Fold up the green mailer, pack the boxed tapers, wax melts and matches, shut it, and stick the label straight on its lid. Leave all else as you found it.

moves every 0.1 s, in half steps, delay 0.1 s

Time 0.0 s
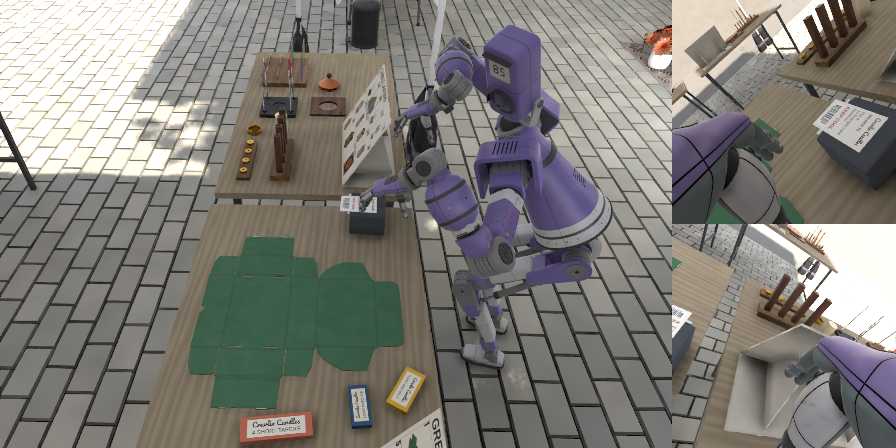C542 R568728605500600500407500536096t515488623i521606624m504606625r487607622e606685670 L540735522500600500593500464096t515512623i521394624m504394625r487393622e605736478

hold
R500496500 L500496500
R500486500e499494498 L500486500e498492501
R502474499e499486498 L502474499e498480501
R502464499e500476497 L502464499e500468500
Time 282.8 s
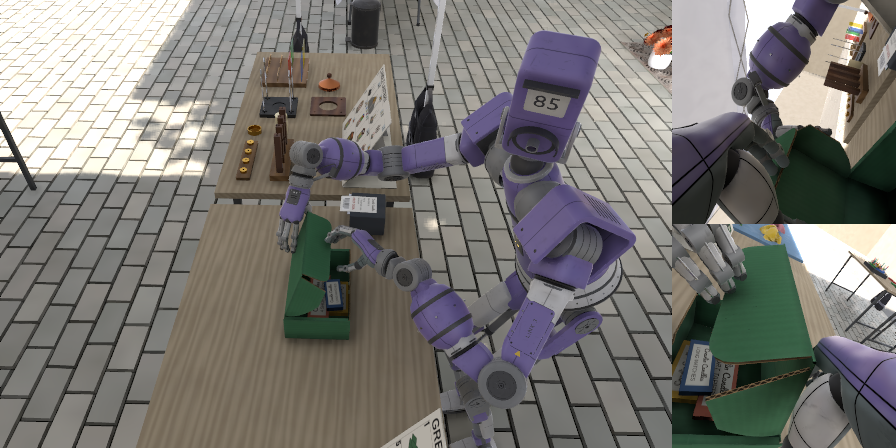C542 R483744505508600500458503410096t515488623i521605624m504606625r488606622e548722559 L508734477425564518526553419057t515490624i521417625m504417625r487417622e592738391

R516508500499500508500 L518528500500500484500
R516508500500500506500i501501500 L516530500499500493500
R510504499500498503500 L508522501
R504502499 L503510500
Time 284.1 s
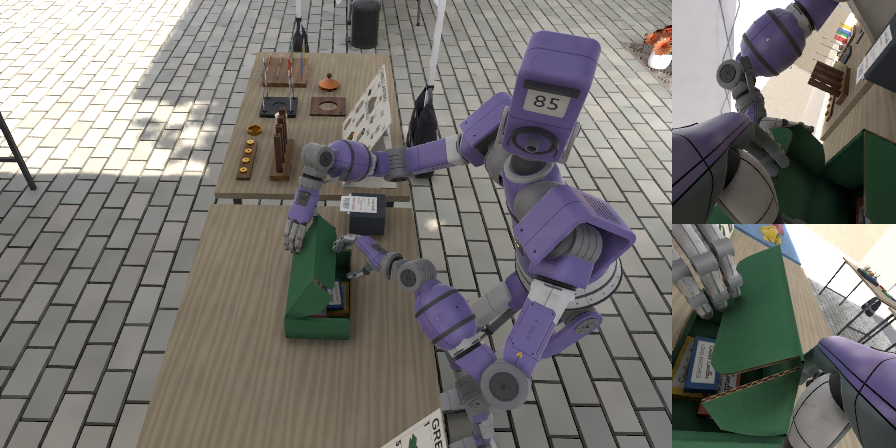C542 R486745505502600499457500410096t515488623i521606624m504606625r488606622e551725562 L513740477432571518531550419057t515490624i521417625m505418625r487417622e594739390

Lm499498500
hold
Ri504497501
hold
Lm500498501
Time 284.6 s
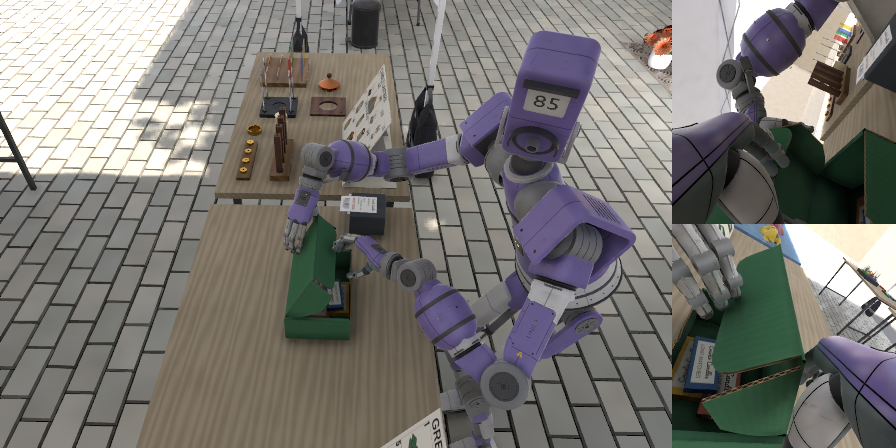C542 R486745505502600499457500410096t515488623i521606624m504606625r488606622e551725562 L513740477432571518531550419057t515490624i521417625m504418625r487417622e594739390

hold
hold
hold
Lm499497501
Ri503497501
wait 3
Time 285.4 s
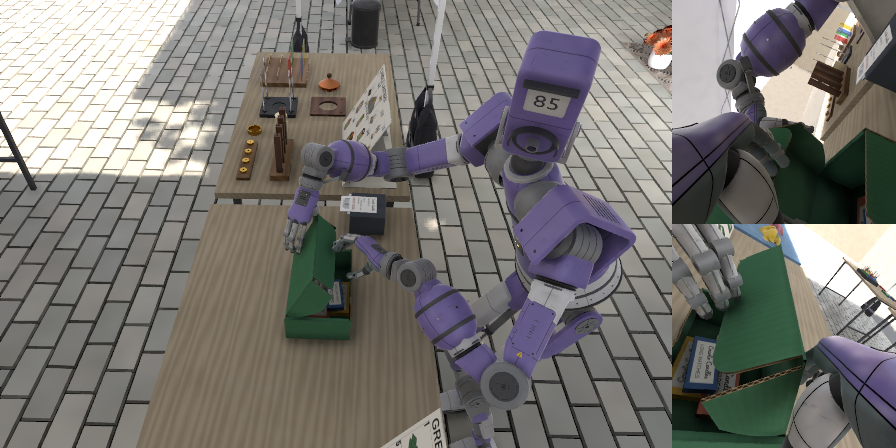C542 R486745505502600499457500410096t515488623i521606624m504606625r488606622e551725562 L513740477432571518531550419058t515490624i521417625m504416625r487417622e594739390

Ri502497501 Lm500497500
Lm501497500
hold
Ri502497501
Ri502496501
Ri502495501 Lm500499500
Ri502494502 Lm500500501
Ri502492502
Ri502491503
hold
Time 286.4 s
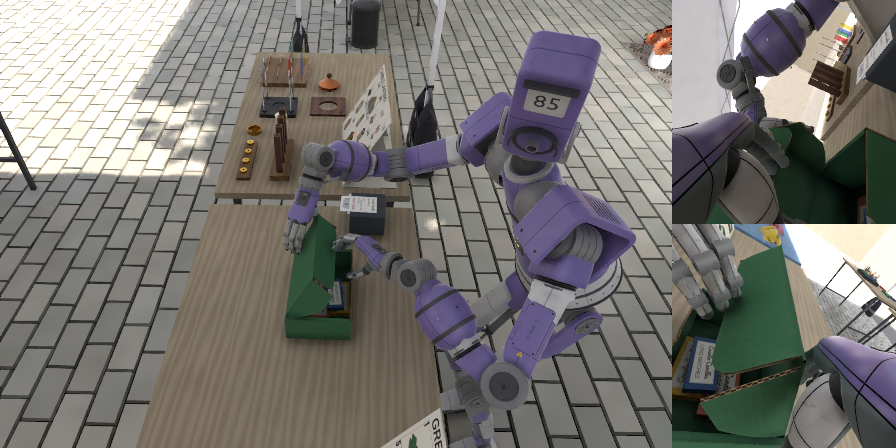C542 R486745504502600499457500410096t515488623i521603625m504606625r488606622e551725562 L513740477432571518530551419058t515490624i521417625m504416626r487417622e594739390

Ri502491502
hold
Ri501491502 Lm499500500
Lm499501500
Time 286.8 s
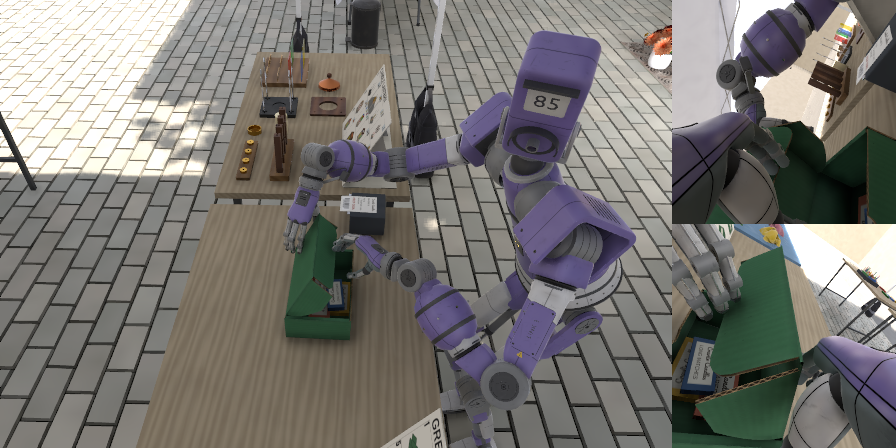C542 R486745504502600499457500410096t515488623i521600625m504606625r488606622e551725562 L513740477432571518530550419058t515490624i521417625m504416626r487417622e594739390

Ri501492502
Ri501491502
Lm500501500
hold
hold
Lm500502500
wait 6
Lm499502499
hold
hold
hold
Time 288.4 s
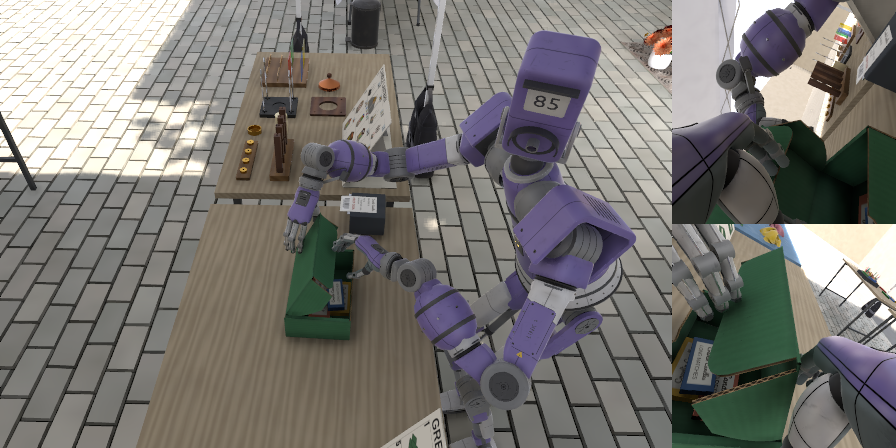C542 R486745504502600499458500409096t515488623i521597626m504606625r488606622e551725562 L513740477432571518530550419057t515490624i521417625m504418625r487417622e594739390

Ri500493501 Lm500501501
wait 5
Ri502494501 Lm500500501
hold
Lm500499500
hold
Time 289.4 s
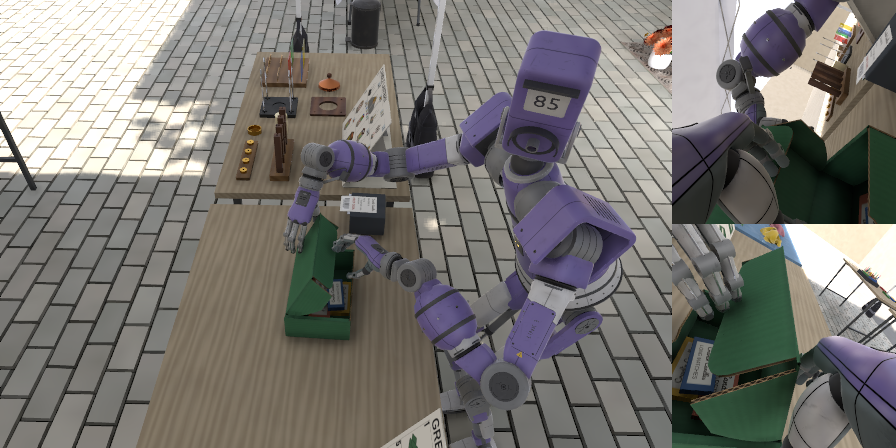C542 R486745504502600499457500409096t515488623i521596626m504606625r488606622e551725562 L513740477432571518531550419057t515490624i521417625m504417625r487417622e594739390

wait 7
Lm501499501
hold
hold
hold
hold
Lm500498500
hold
Lm499498500
hold
hold
hold
hold
hold
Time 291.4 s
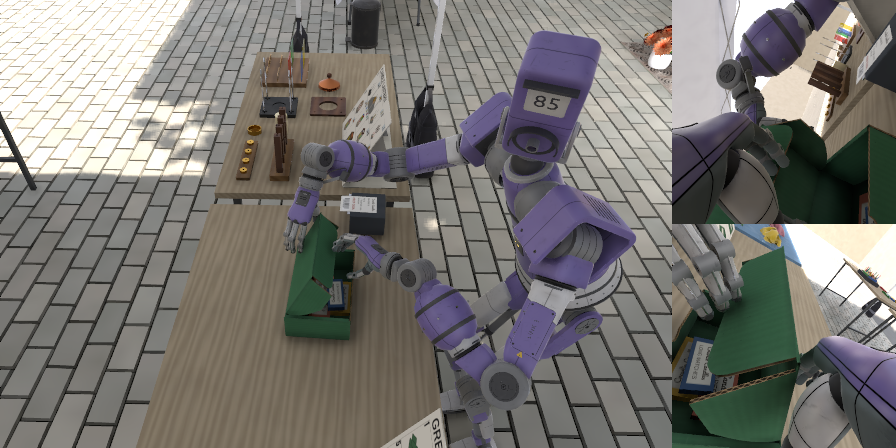C542 R486745504502600499458500409096t515488623i521596626m504606625r488606622e551725562 L513740477432571518531550419058t515490624i521417625m504417625r487417622e594739390

Ri501495501
hold
Lm500499501
hold
hold
hold
hold
Lm501498500
hold
hold
hold
hold
hold
Lm499500501
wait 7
Lm500500499
hold
hold
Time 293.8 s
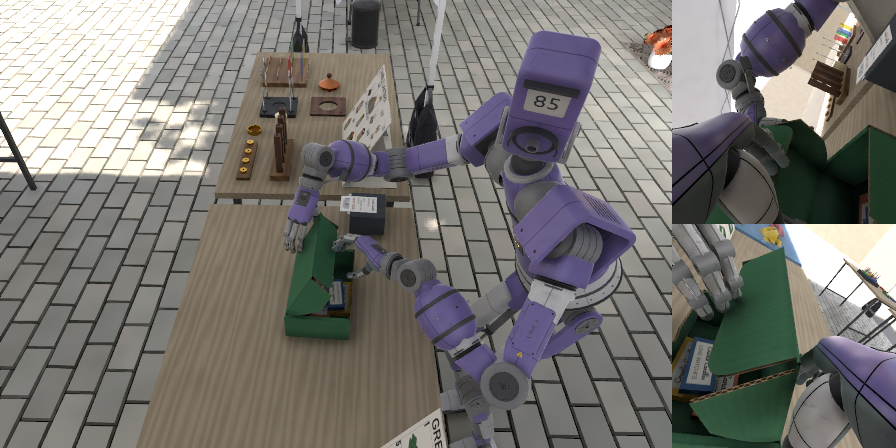C542 R486745504502600499458500409096t515488623i521596626m504606625r488606622e551725562 L513740477432571518530550419058t515490624i521417625m504416625r487417622e594739390

Lm500501500
hold
hold
Lm500502501
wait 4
R498504501498510494500t500502501i500491502m500497500r500498500
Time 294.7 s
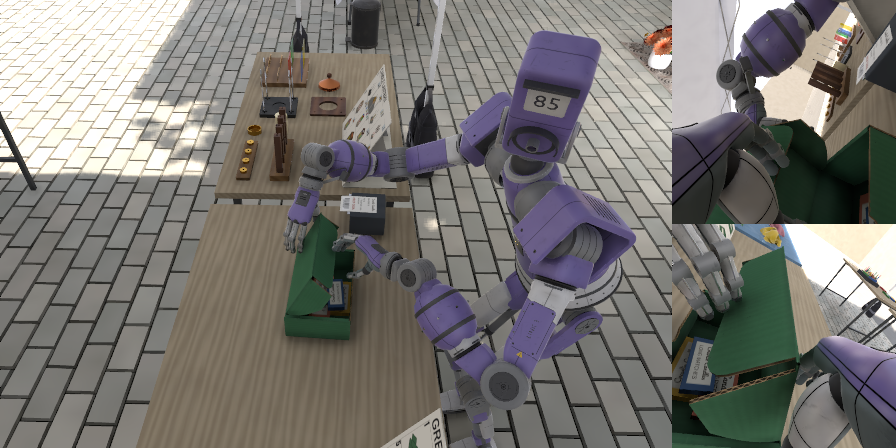C542 R486745504502600499458500409096t515488623i521596626m504606625r488606622e551725562 L513740477432571518530550419057t515490624i521417625m504417626r487417622e594739390

R498504501494518487500t500504502m500495500r500495500
R500504503490520485500r500496500 Lm499502500
R503502503490518485500t500505501i501500500
R503502503488518486500t500503501i500507499r500497500
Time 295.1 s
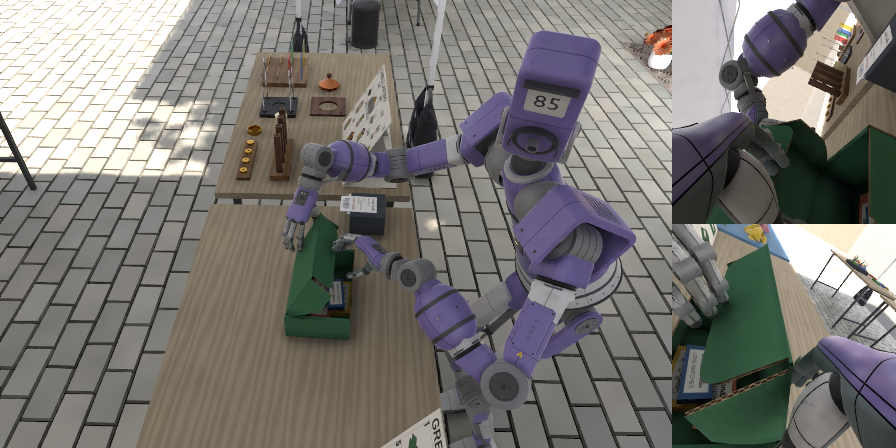C542 R486746504509599492447499415090t515492624i521591628m504602625r488602622e552726562 L513740477432571518530550419057t515490624i521417625m504417626r487417622e594739390

R504502502488518486500t500509502i500504499m500497500r500495500
R503502500487518488500t500519502i500495500m500494500
R503500500485520489500t500518502r500496500 Lm501500500
R504500502485520489500t500505500i500497500m500498500 Lm501499500
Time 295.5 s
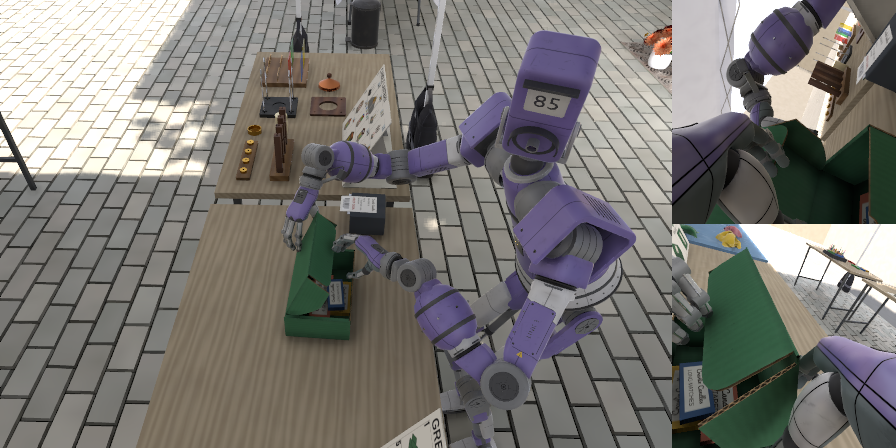C542 R487746504518596479434496425070t515509627i520592627m504597625r488597622e555729563 L513740477432571518531550419057t515490624i521417625m503419626r487416622e594739390

R504502502486520491500t500494499i500501499r500496500
R503502492492512494500 Lm500499500r500501499
R502502485t500496499
R501502480t500501500i500499500m500499500r500501500
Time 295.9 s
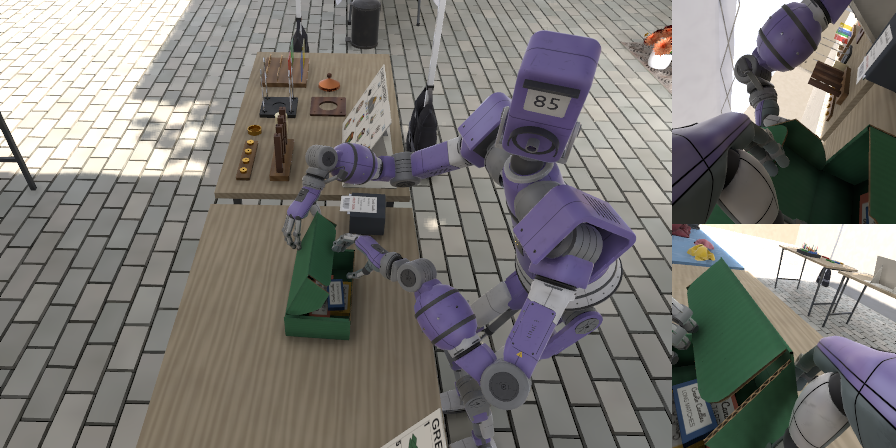C542 R488746503520594471427495432075t515504626i520593626m504596625r488593622e557731563 L513740477432571518531550419057t515490624i521417625m504418626r487416621e594739390

R500502482t500502500m500498500r500498500 Lr501501500
R499500487t500501500
R500500494i501499500 Lr501502501
hold
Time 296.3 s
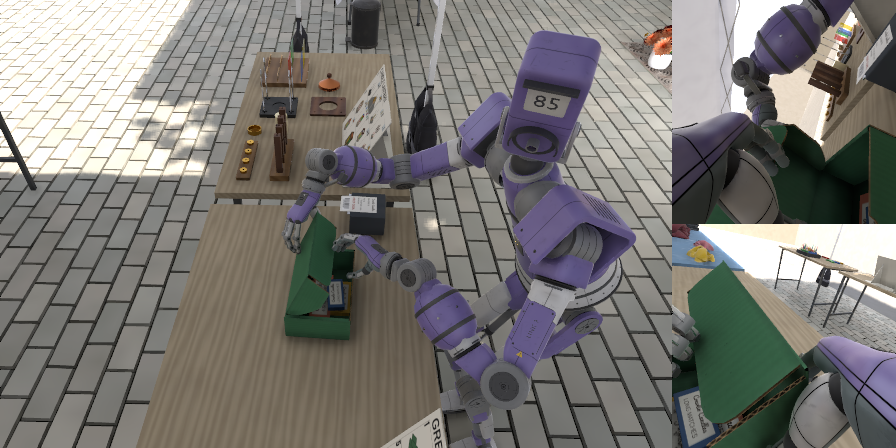C542 R488746500520594471427495432074t515504626i520592626m504595625r488591621e556731561 L513740477432571518531550419057t515490624i521417625m504417626r488416621e594739390

Rt501502500i501499500
Rr500499500
R502502499500500503500i501498500 L500504500
R507506499501500513500m500499500 L506510498500506500500r500501500
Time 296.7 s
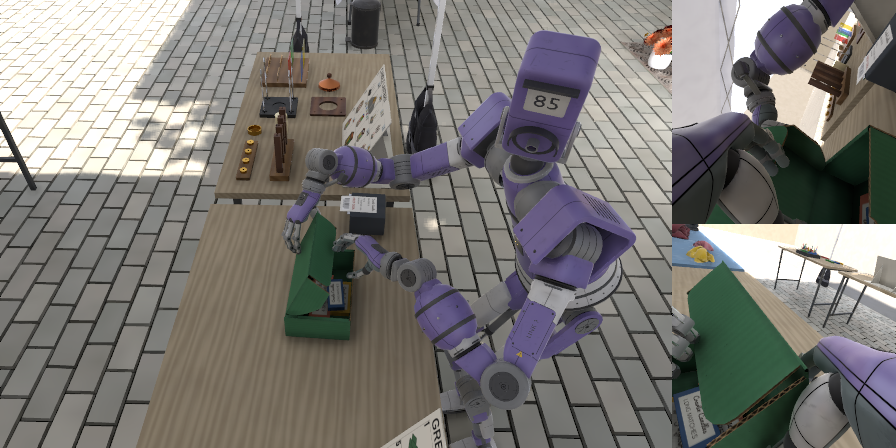C542 R488746500519594471427494432073t515505626i520592626m504595625r488591621e557731562 L513740477432571518531551419057t515490624i521417625m504417626r488417622e594739390

R514510498501500523500i501498500r500499500 L510516496500510500500
R519514497504500529500m500499500 L513520497
R519516497502498530500i500497500m500499500 L517524498500502497500
R517518498502498530500 L516524500r499500500
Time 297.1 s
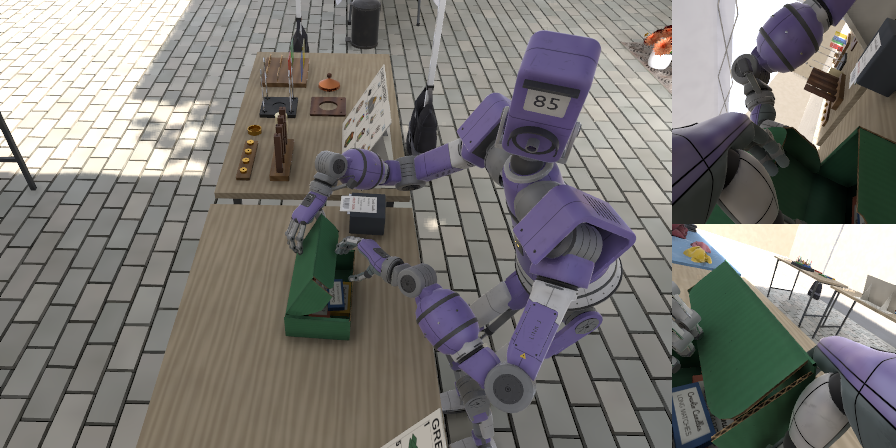C542 R490748500503596472428483433073t515506626i520593626m504594625r488590621e564736565 L515743476432570521527551418057t515490624i521417625m504417626r488418621e597738387

R517518498504498529500r500499500 L513524499
R511512498502498517500t500501499 L507516499r500499501
Rt500500499i501497501
Rt500498500 Lr500498501
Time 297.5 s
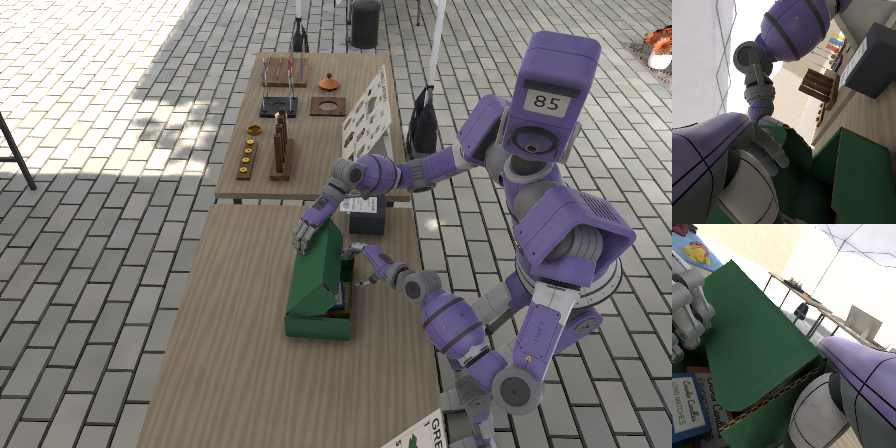C542 R492750500487595473432471432073t515506625i519594625m504593625r488589621e570739568 L518747476433571522527551418057t515490624i521417625m504417626r487418622e600739387

Rt500497500i502498501m500501500
Rt500497500i502498500
Rt500497500 Lr500498500
Ri502498500
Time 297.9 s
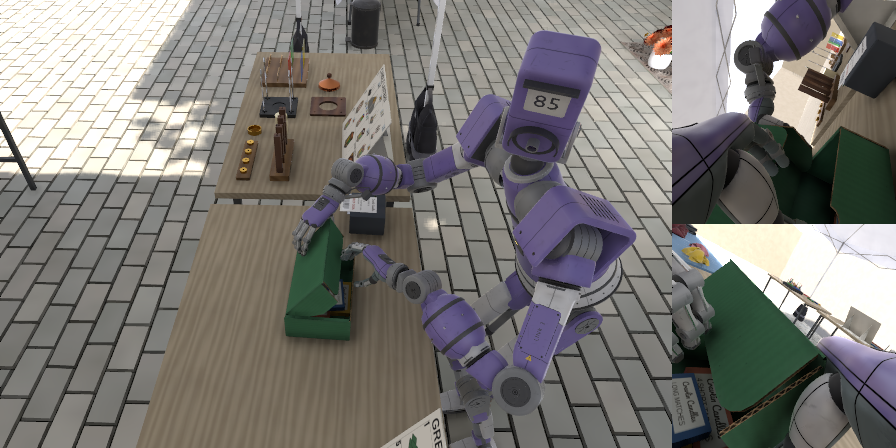C542 R492750500487595472432471432077t515502625i519594625m504594625r488589621e570739568 L518747476433571522527551418057t515490624i521417625m504417626r488417622e600739387

hold
Rt501502500i501497501
R503504500504496499500t501503500 L500502500r500498500
R505502503513488497500t500501500i501498501r499502500 L506508500
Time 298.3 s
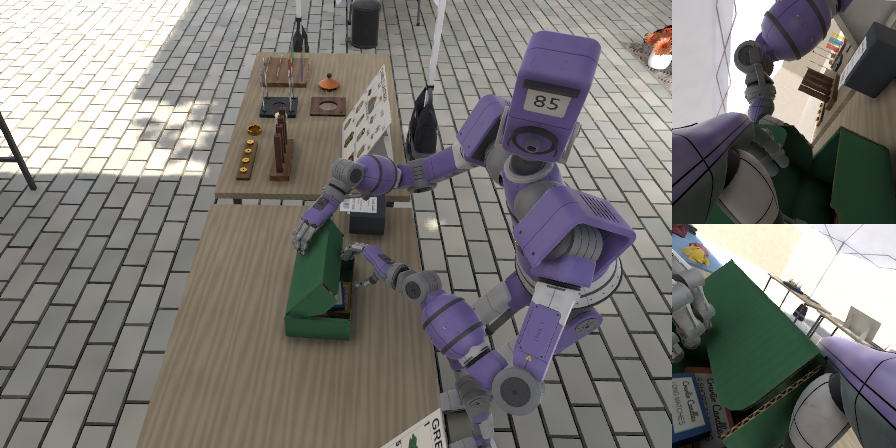C542 R492750500487595473432472432078t515502625i519595625m504594625r488589621e570739568 L518747476433571522527551418057t515490624i521417625m504417626r488417622e600739387

R508500509520480493500t500495499i502502500m500503500r499507500 L510518499
R509502511525478492500t500492499i502502500m500504500r500509500 L513526499
R509506511525476492500m500504500r500507500 L514534498r499499500
R507506508525476492500i503498501 L511536498
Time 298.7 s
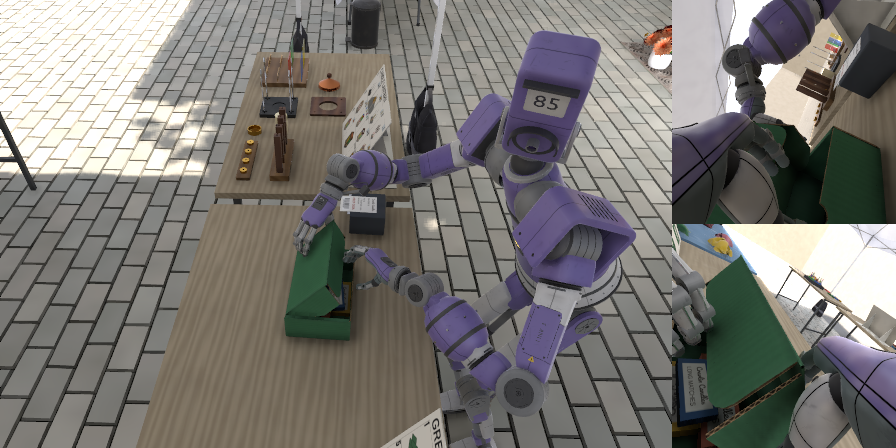C542 R493750502495599487443486419089t515496624i519602624m504598625r487598622e564733569 L521752476433571522527551418057t515490624i521417625m504417626r488416622e604740387

R505508503522480492500i503495502 L510534499
R506512500516484494500 L508532501
R507514499512488495500i503491503 L507526499
R506512500509492495500i504490503 L504514499
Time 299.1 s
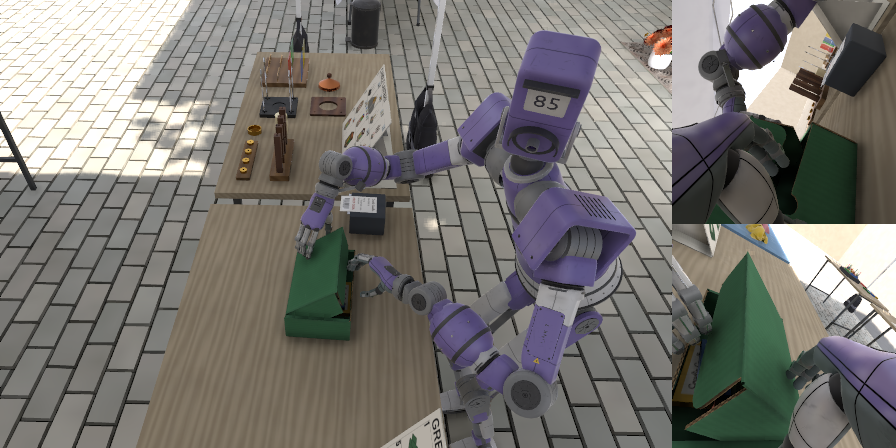C542 R494750503498600497451496413091t515495624i519604624m504599625r487599622e559730567 L523759476433571522527550418057t515490624i521417625m504417626r487416622e608742388

Ri504489503
Ri504489502 Lr500499500
Ri504488502
R507512502i503488502 L500500500
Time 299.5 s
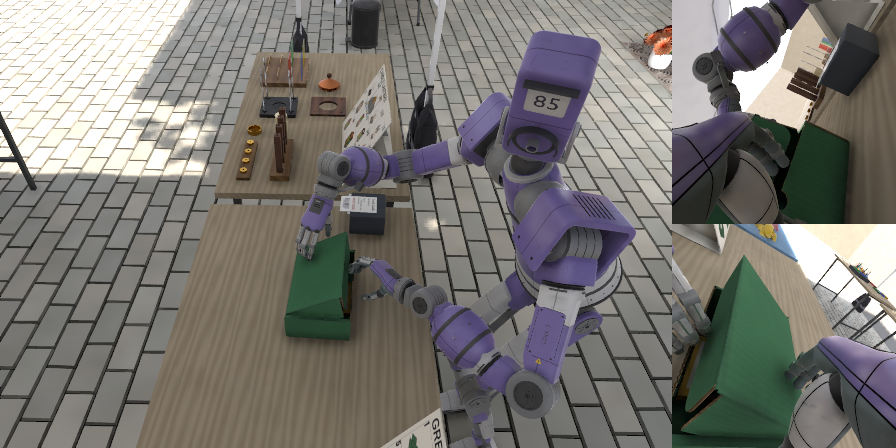C542 R494751503499600499452498412090t515495624i521602625m504599625r487599622e558730567 L523760476433571522527550418057t515490624i521417625m504417626r488417621e608742388

R513520499i503488502 L506502500499500496500r499499500
R517528501i503488502 L511502501499500493500
R514530501 L511500504499500490500r498498500
R511528501i503488502 L515498502501500492500
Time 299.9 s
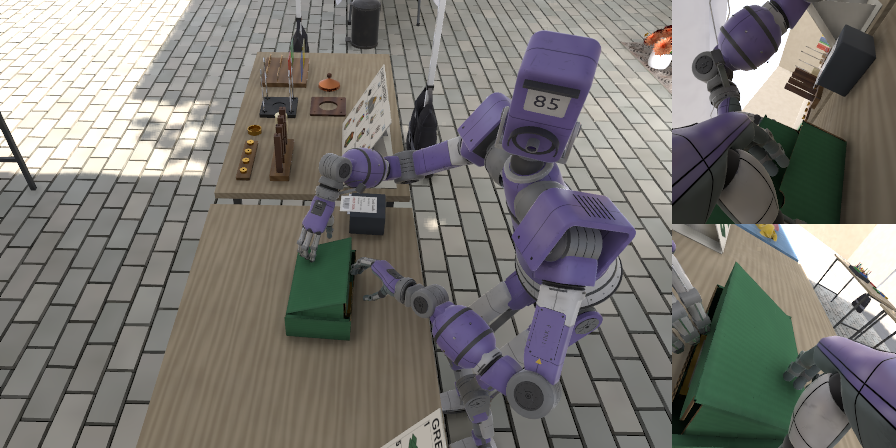C542 R496753503499600498452498412089t515495624i521600625m504599625r487599622e561731567 L525761476436573521529549418057t515490624i521417625m504417626r488419621e608742387

R508528501 L526490496r498495501
R507528502i502488502 L538482488
R503524503 L544474480r500499500
R503530503i500493501 L540468473r501501500
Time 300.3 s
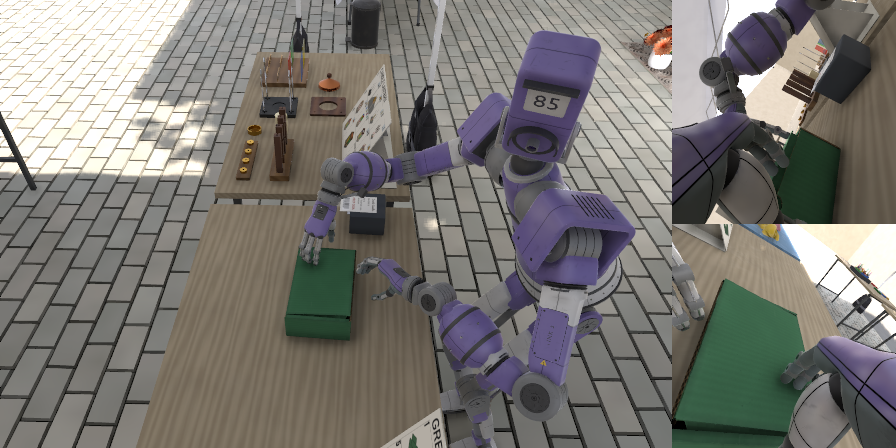C542 R496756502498600497453497412087t515495624i523595626m504599625r487599622e562732568 L533757473437575521530548418057t515490624i521417625m504417626r486415622e614740384

R503534503 L531466465r501502500
R503538503i500494501 L520468459
R503538503i500495501 L511470458
R503540503i499496501 L504474468
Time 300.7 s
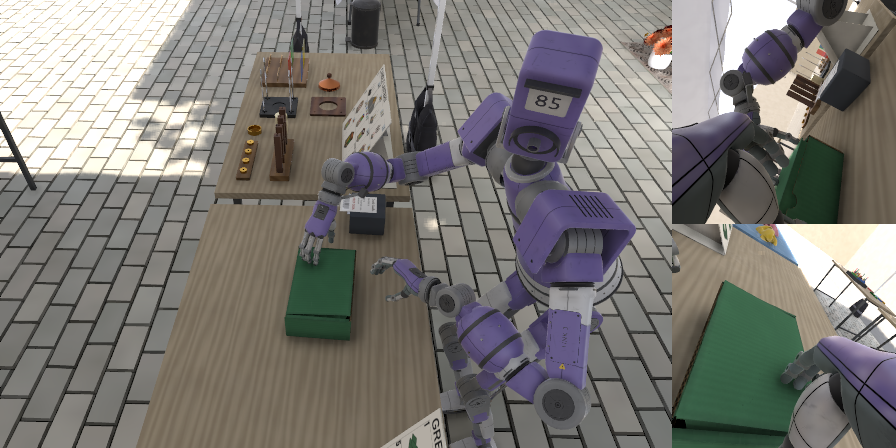C542 R496756502497600495453494412087t515495624i523595626m504599625r487599622e563733568 L539751466437575521530548418057t515490624i521417625m504417626r487416622e619731375

Ri499497501 L498486483
hold
Ri498498501
Ri498498501
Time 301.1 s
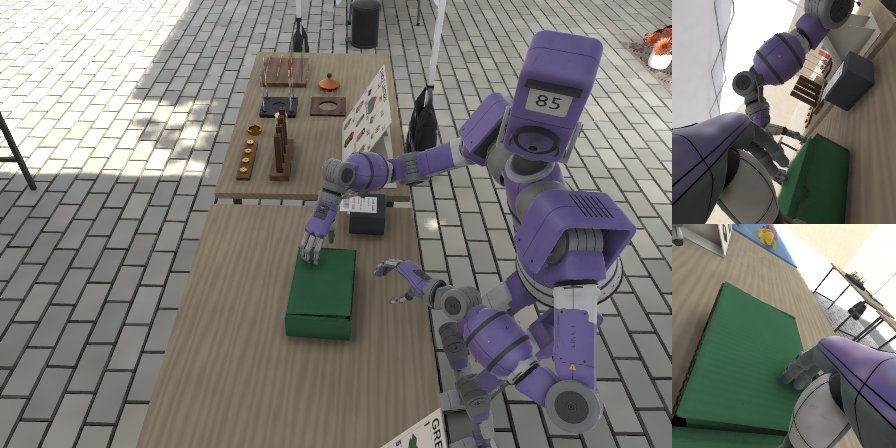C542 R496756503497600494453493412087t515495624i522595626m504599625r487599622e563733568 L539748463437575521530548418057t515490624i521417625m504417626r487417622e619728373

Ri498499501
Rm501499500
Ri499500500 L493502495
L490502495
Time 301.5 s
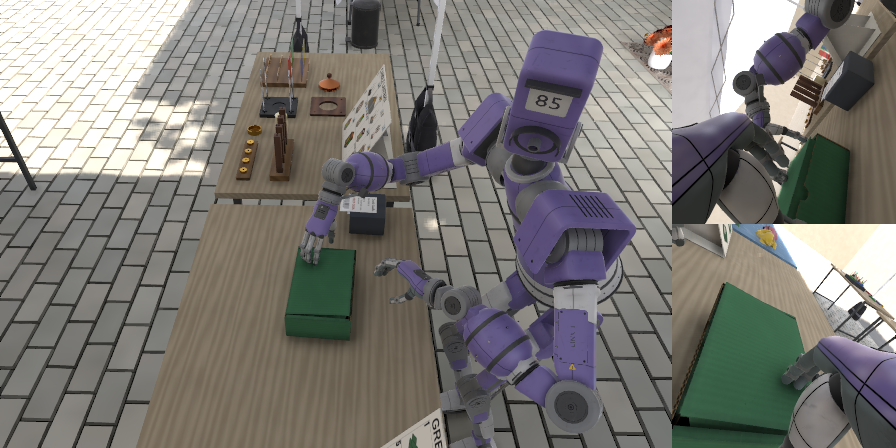C542 R496756503497600494453493412088t515495624i521597626m504599625r487599622e563733568 L539748463437575521530548418057t515490624i521417625m504417626r487417622e619728373

hold
Ri499499500
hold
Ri499500500m501498501
R501530502
R501522502
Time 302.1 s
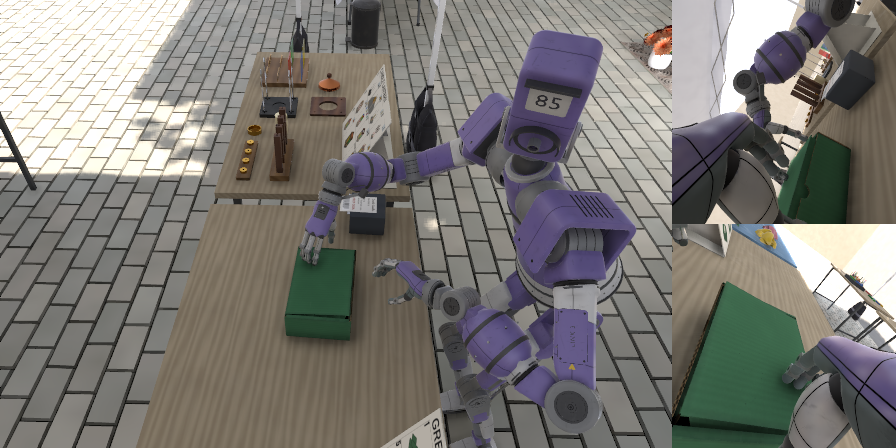C542 R496756503497600494453493412089t515495624i521598626m504600625r487599622e563733568 L539748463437575521530548418057t515490624i521417625m504417626r487417622e619728372

R502512499
R502504499i500500499
R501492502i500501499m501497501
R501480502
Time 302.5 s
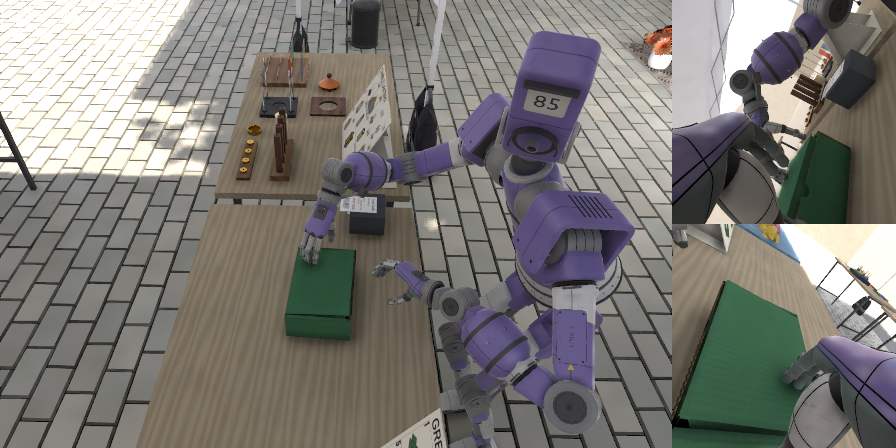C542 R496755503500600499453499412088t515495624i521598625m505597626r487599622e561732568 L538748463438575521530548418057t515490624i521417625m504417626r487417622e619728372

R500478500m500499500
R500490500m500501499
hold
hold
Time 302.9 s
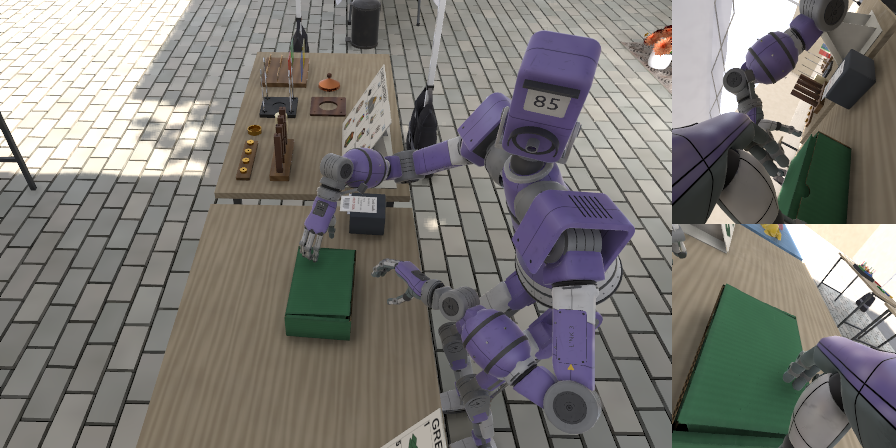C542 R497752503500600500453500412088t515495624i521598625m505598625r487599622e560731567 L538748463437575521530548418057t515490624i521417625m504417626r487417622e619728372

R505500506498500501500 L496502495499500496500
R531494529491506505500 L472504468498502483500t500506500i500494501m500494500r500494500
R556492555484512509500 L447506440498504470500t500511500i500489501m500488500r500489500
R564500564481514511500 L446508423499504466500t500514500i499486500m500486500r500486500
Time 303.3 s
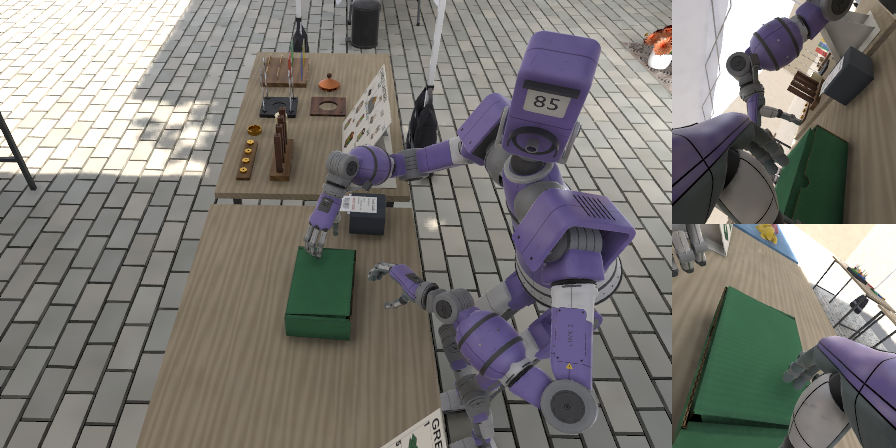C542 R503751509496600494449493414088t515495624i521598625m505598625r487599622e569732576 L533749456447582521534543417069t515495624i522410626m504411626r487411622e612719368

R564510561482512510500 L455512418499502466500
R567522553484510509500 L458516412499502466500
R572538546487510509500e623500547 L455522409500504463500i500499500
R553534531490508506500e593502525 L446528425500504463500m500499500
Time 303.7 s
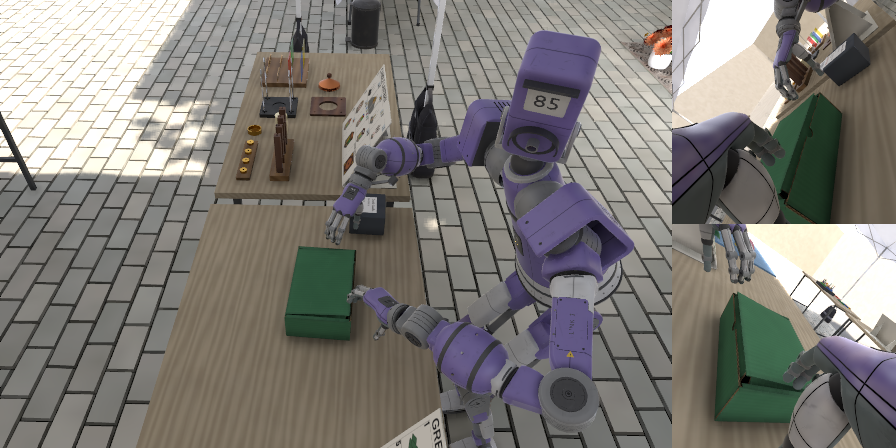C542 R519757521486597481443477421088t515495624i521598625m505598625r487599622e594731590 L522754435474594521543531415088t515505624i521401625m504402626r487401622e605706363

R526518515e545500509 L430532441500504463500
R505508496 L444528475500504473500
R497510481 L476518505499502487500
R500506476 L499510520
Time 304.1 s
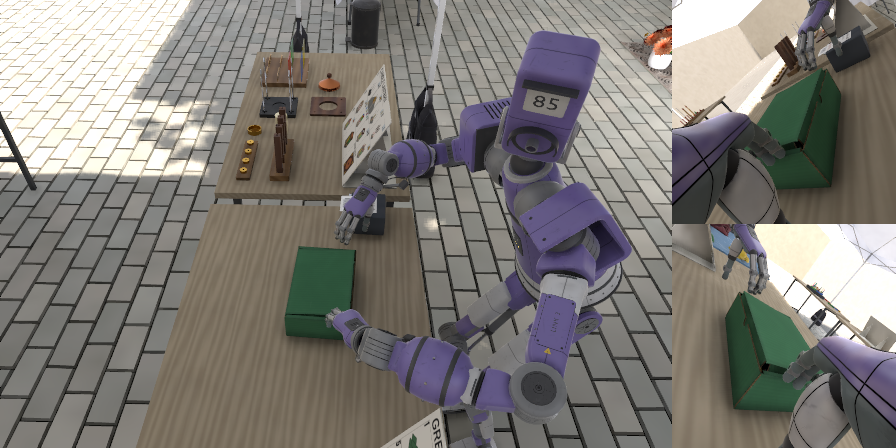C542 R520758519485597480442475422088t515495624i521598625m505598625r487599622e599732590 L513759431490597521545524414088t515505624i521401625m504402626r487401622e594710369

R502502477 L503502521
R500498484 L500498516
R496494493 L499492508
R497490497i501503500 L500488506
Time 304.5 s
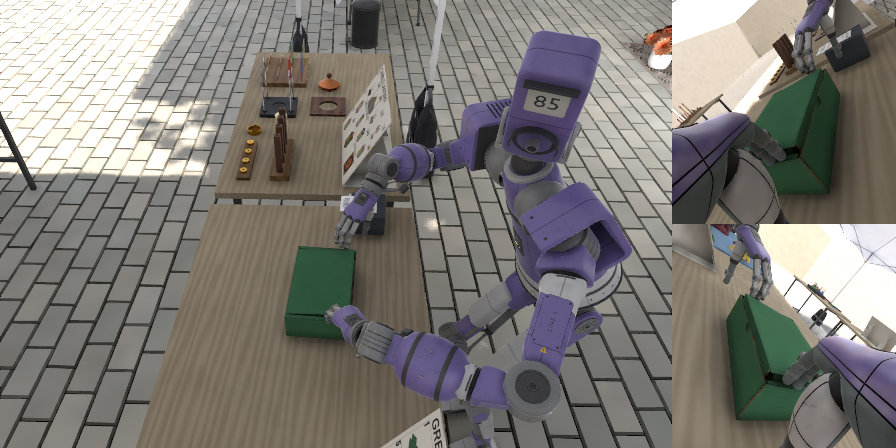C542 R520758516485597481442476422086t515495624i520595626m505598625r487599622e597734588 L514758434489597521545524414086t515505624i520405626m504402626r487401622e593710369

R499486498i502505500 L498486504i501495499
R500490500i502506499 L500490503i502494499
Ri502507499 L500494503i502493498
Ri502508498 Li502492498
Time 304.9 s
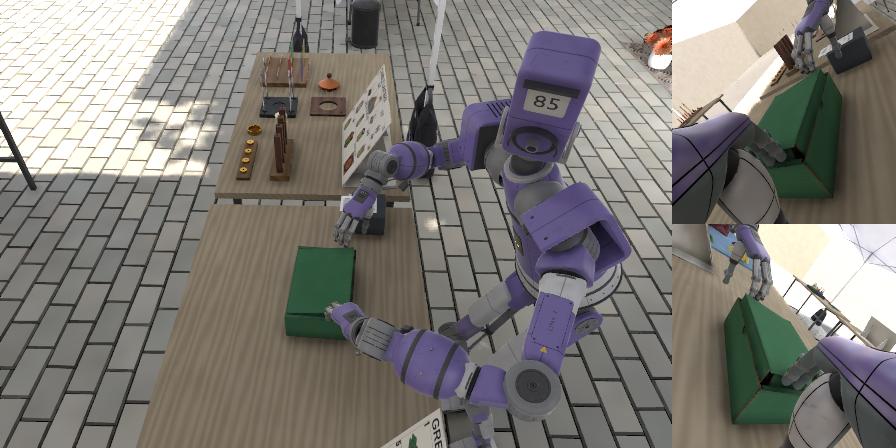C542 R519756517485597481442476422086t515495624i520595626m505598625r487599622e596733589 L513756434489597521546523414086t515505624i520405626m504402626r487401622e593710369

Ri502509498 Li502492498
Li502491498
R502510511i502510498 L499510490i503490498
R504526531 L499524469
R503542534i502507498 L501542467i502493498
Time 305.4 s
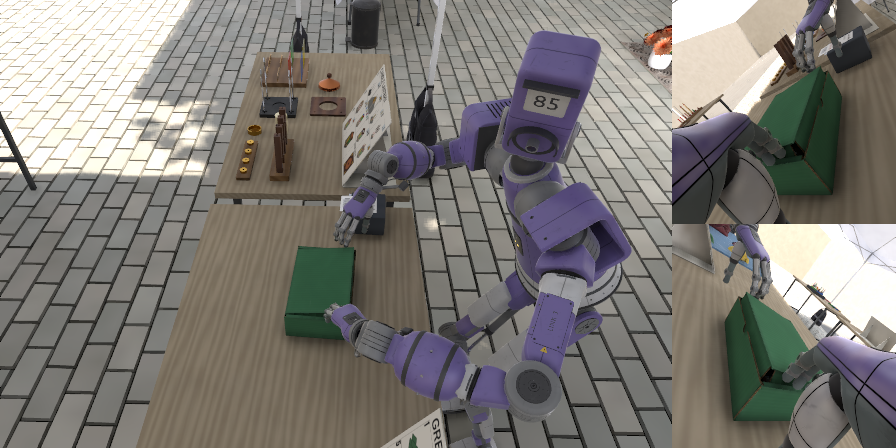C542 R520758520486597480442476422091t515495624i522603624m505598625r487599622e599732590 L513758431489597521545524414090t515505624i523397624m504402626r487401622e594710369

R503552519i500498500 L501554483i499501500
R501546502i499495501 L502546499i498506502
R500536494i498491502 L502542509i496512504
R495532488i499488503 L499538517i497516505
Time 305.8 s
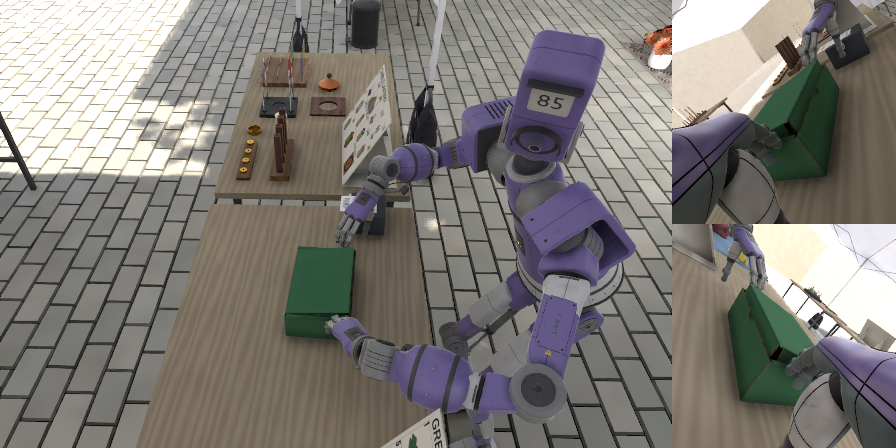C542 R521763521482596477443471423093t515495624i520608622m505598625r487599622e603733590 L514763429486596525545529415095t515505624i521388621m504402626r487401622e596714370

R494530481i500486504 L497534524i499520505e484500506
R491526481i500486504 L497528521i500522506
R489520488i502488503 L493522514i501522505
R483510493 L485510510i502521504
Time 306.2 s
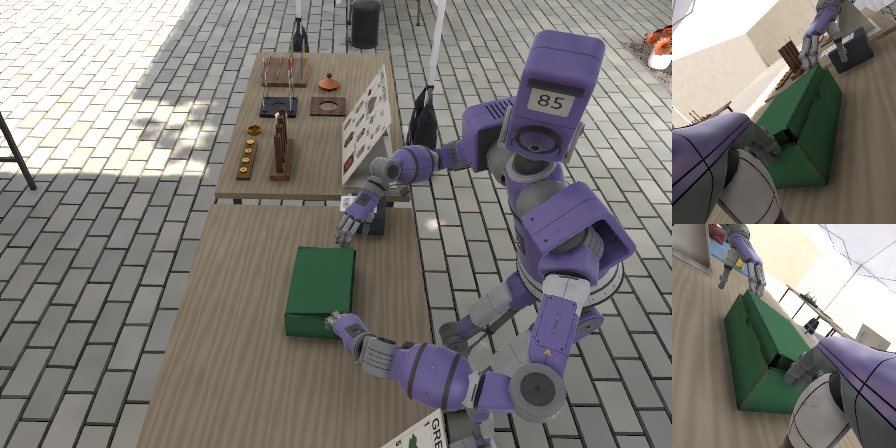C542 R520761519481595475443469424088t515495624i519598625m505598625r487599622e602734589 L513762432485595527545530416091t515505624i518396624m504402626r487401622e595713370

R476496497 L478496506i502520503
R470482499i501496501 L473486502i502518502
R466470501i500499500m499501500 L467476499
R467462502i500504499 L466468501i500507501
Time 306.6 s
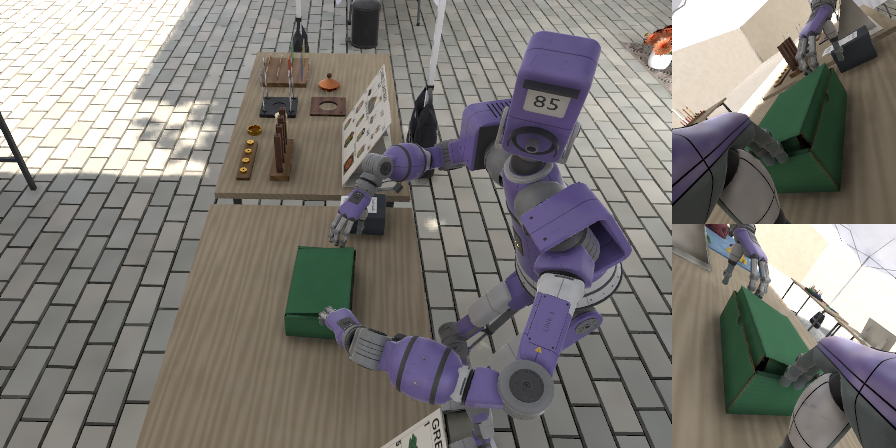C542 R513756519485597480443475422085t515495624i522592627m504598625r487599622e594733588 L507757432489597522545525414081t515505624i521416627m504402626r487401622e589712371

R469464504i499506499 L467464502i500490499
R466468503i499506499 L466466503i499486499
R462470502 L462470502
R463476500 L462476502i500495499
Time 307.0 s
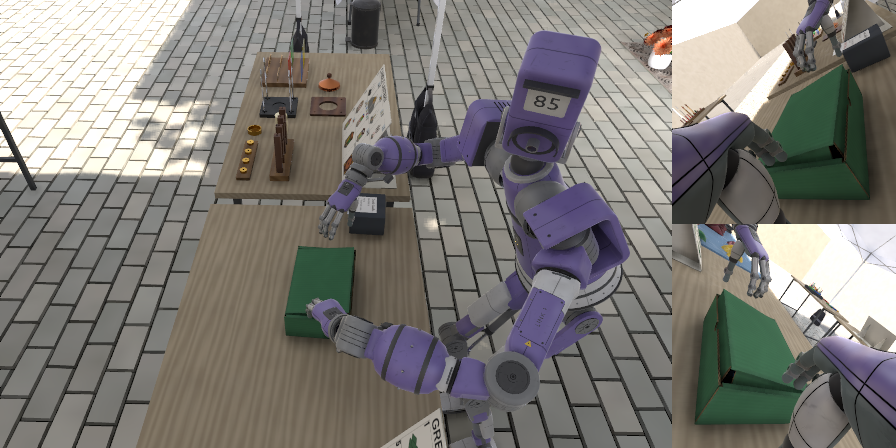C542 R506750520486597480443476422088t515495624i521598625m504599625r487599622e585731587 L500751433489597521545524414087t515505624i521403626m504402626r487401622e582709375

R467480502 L466482503
R477486501 L476488503
R490496501 L490494501i500499500
hold
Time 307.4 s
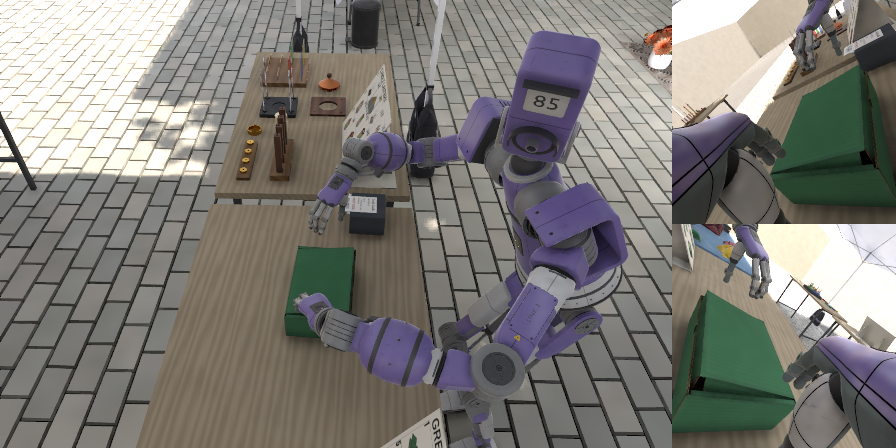C542 R501747520486597480443476422089t515495624i521598625m504599625r487599622e580730586 L495748433489597521545524414088t515505624i521402625m504402626r487401622e578709377

hold
R500500500
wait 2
L504502502
hold
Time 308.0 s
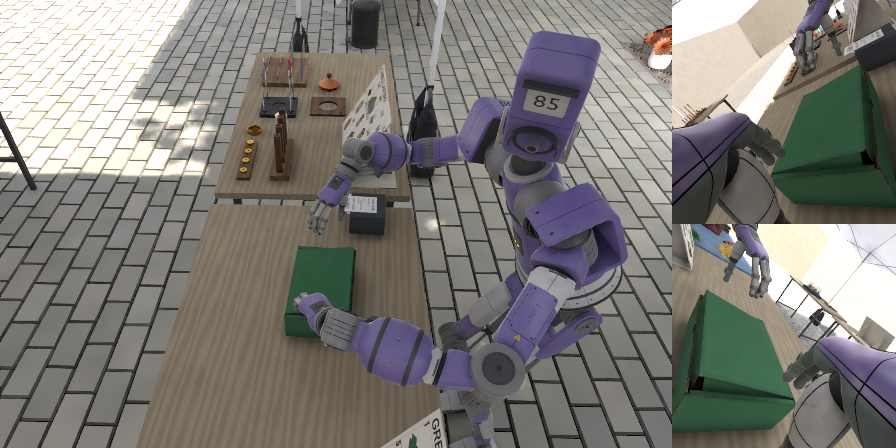C542 R501747520486597480442476422089t515495624i521598625m504599625r487599622e580730586 L495748433489597521545524414088t515505624i521401626m504402626r487401622e578709377

hold
hold
R531526508502502499500e536510508 L526524488499498498500e527500482
R560554517502506499500 L553550475499494498500e552506468
